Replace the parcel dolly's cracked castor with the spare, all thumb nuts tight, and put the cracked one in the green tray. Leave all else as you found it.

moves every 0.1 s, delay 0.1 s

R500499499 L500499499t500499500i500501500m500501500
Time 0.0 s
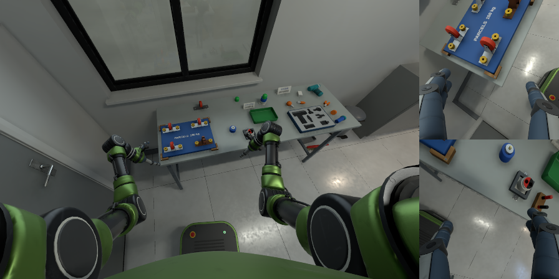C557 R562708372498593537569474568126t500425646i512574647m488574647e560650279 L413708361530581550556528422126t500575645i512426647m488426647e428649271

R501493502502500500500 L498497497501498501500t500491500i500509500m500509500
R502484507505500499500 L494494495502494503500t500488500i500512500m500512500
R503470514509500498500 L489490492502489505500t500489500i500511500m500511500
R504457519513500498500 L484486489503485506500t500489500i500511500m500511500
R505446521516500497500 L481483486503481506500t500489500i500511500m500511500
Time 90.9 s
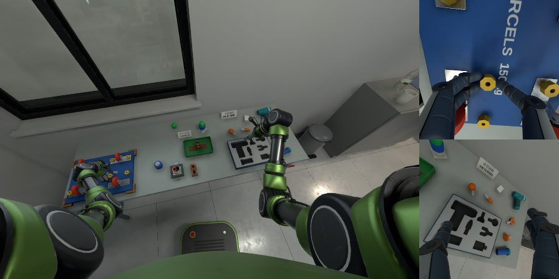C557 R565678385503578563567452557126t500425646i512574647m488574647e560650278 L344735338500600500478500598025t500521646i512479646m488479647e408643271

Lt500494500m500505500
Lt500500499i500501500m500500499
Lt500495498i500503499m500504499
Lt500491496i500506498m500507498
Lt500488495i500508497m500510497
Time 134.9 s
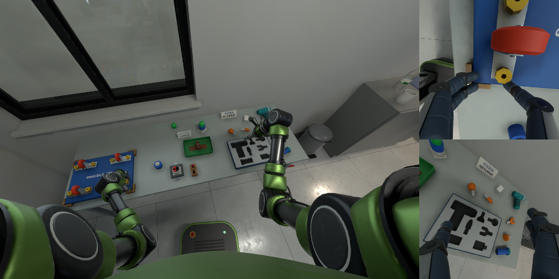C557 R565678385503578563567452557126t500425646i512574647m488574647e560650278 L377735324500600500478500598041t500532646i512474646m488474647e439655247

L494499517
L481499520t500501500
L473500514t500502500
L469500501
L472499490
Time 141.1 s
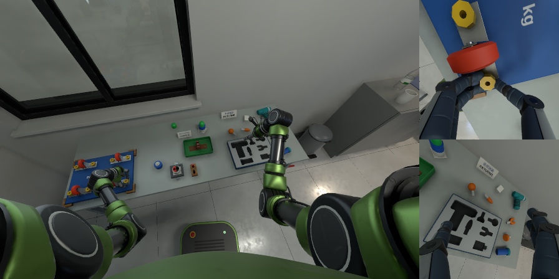C557 R565678385503578563567452557126t500425646i512574647m488574647e560650278 L372735329500600499516501599017t500517644i512482646m488485646e429653256

Lt500501500i500499500m500499500
Lt500502500i500498500m500498500
Lt500503500i500497500m500497500
Lt500507500i500493500m500491500
Lt500517501i500484500m500480500
Lt500523501i500479500m500472499
Lt500517501m500481500
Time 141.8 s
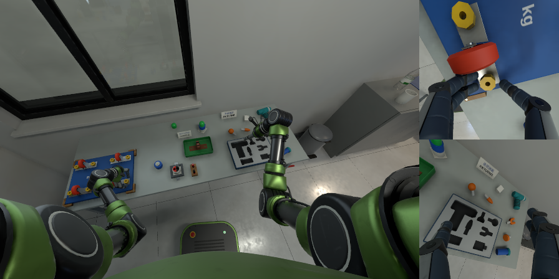C557 R565678385503578563567452557126t500425646i512574647m488574647e560650278 L372735329500600500517500599043t500531645i512470647m488470647e429653256

Lt500509500m500491500
hold
hold
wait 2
L501495499
L501487499
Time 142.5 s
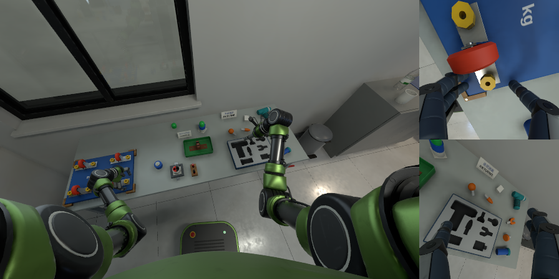C557 R565678385503578563567452557126t500425646i512574647m488574647e560650278 L372735329500600500517500599070t500544646i512457647m488457646e429653256

L500476499
L500464499
L501455495502500500500
L503451489505500501500
L505453480510500502500
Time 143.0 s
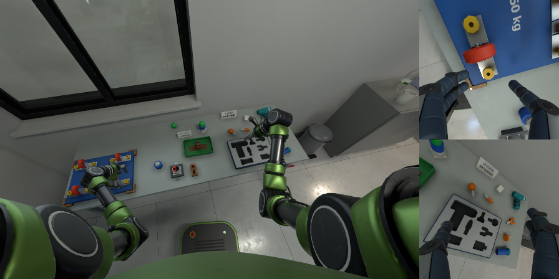C557 R565678385503578563567452557126t500425646i512574647m488574647e560650278 L372722329500600501517499598070t500544646i512457647m488457646e432653254

L506459471515500503500
L508465466518500504500
L508469464519500504500
L508474467517500504500
L506480473514500503500
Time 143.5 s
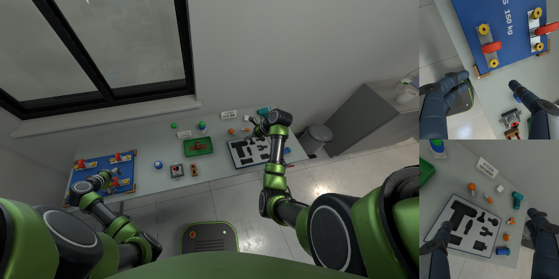C556 R565678385503578563567452557126t500425646i512574647m488574647e560650278 L374706318495597523518478596070t500544646i512457647m488457646e445655242

L504487482510500502500
L502493490
hold
hold
hold
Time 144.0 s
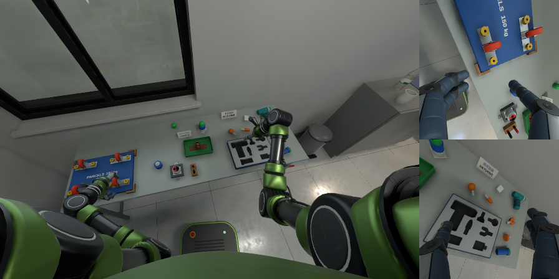C557 R564678385503578563567452557126t500425646i512574647m488574647e560650278 L375702312493594533518468593070t500544646i512457647m488457646e453654238

hold
hold
hold
hold
hold
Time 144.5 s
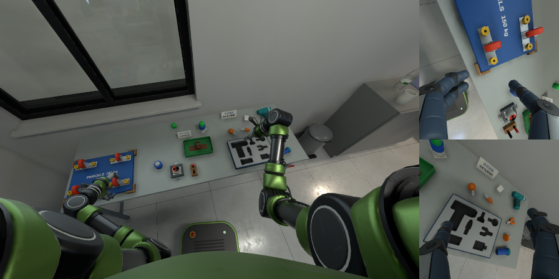C557 R564678385503578563567452557126t500425646i512574647m488574647e560650278 L375702312493594533518468593070t500544646i512457647m488457646e453654238

hold
hold
hold
hold
hold
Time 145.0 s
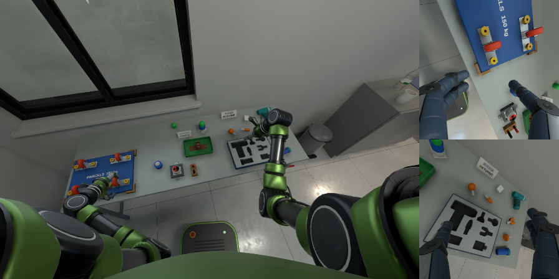C557 R564678385503578563567452557126t500425646i512574647m488574647e560650278 L375702312493594533518468593070t500544646i512457647m488457646e453654238

done
